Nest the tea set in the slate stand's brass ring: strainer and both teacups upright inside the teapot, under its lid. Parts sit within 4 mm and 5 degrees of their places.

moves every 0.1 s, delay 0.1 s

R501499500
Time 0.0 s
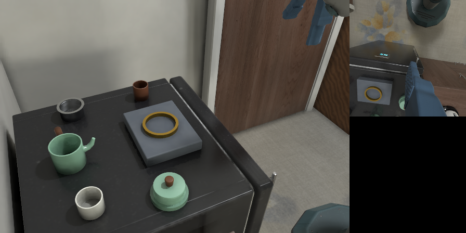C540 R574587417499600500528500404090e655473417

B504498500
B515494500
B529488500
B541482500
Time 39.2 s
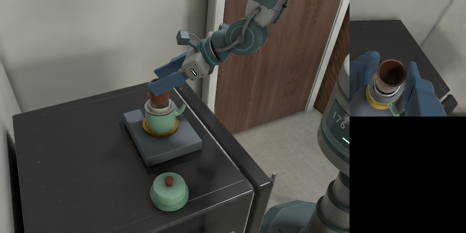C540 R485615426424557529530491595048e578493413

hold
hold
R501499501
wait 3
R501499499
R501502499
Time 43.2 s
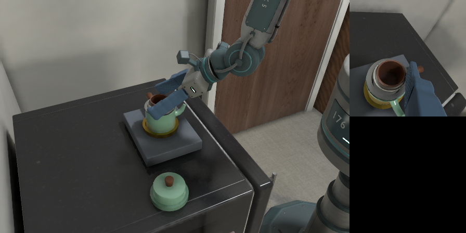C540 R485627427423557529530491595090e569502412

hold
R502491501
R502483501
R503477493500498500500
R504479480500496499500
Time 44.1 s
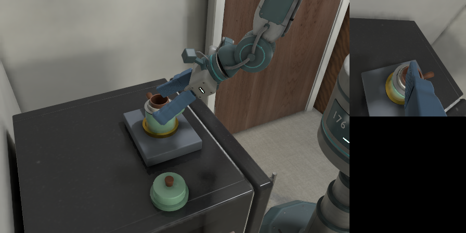C540 R487621411421558520518490598090e576496407

R507514449499488499500
R507514451500488499500
R506516455500489500500
R506520461499490500500
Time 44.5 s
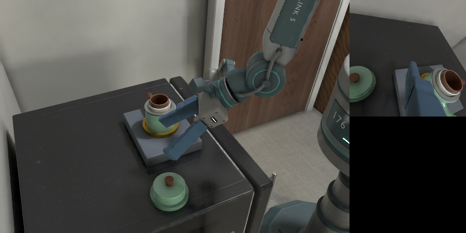C540 R489628390419559507501490600090e574500398

R505522471499491499500
R503522482499494499500
R502518492499497500500
R502514498
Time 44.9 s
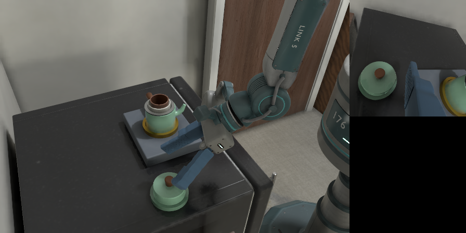C540 R491637378420559498491491599090e570507391

R501507500500499500500
hold
hold
R501498501
hold
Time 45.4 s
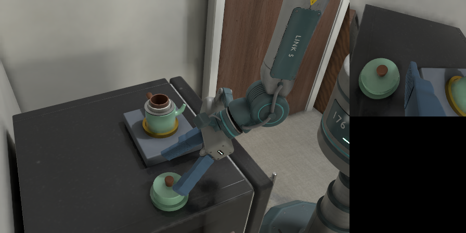C540 R491640378420559497490491599090e568510390

hold
hold
R500498501
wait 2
R501499501
hold
R501504500
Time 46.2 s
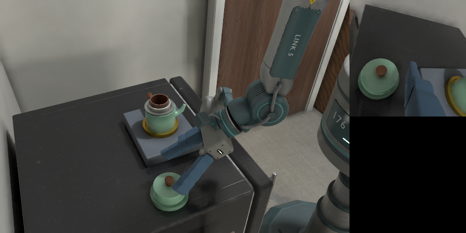C540 R491640378420559497490491599090e568510390

R500512499
R499518499
R500522499
R501520499
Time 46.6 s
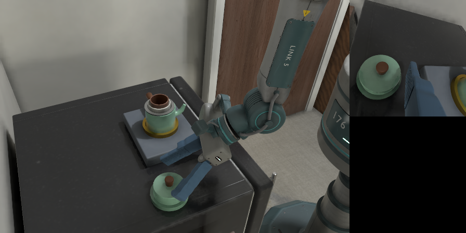C540 R490646378420559498490491599090e565515389

R501515497
R502508498
R502503499
hold
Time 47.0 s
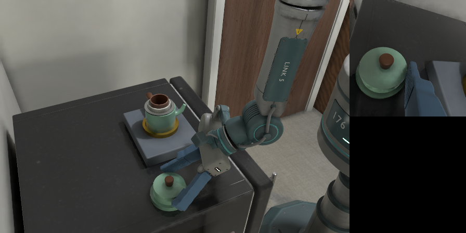C540 R490652377420559498490491599090e562521387

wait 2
R501499501500500500460
R501499501500500500460
R501499501500500500460
hold
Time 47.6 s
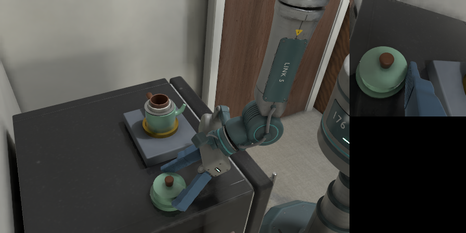C540 R490652377420559498490491599084e562521387

R501498501500500500460
R501498500500500500490
R500494500500500501490
R500486500500500501490
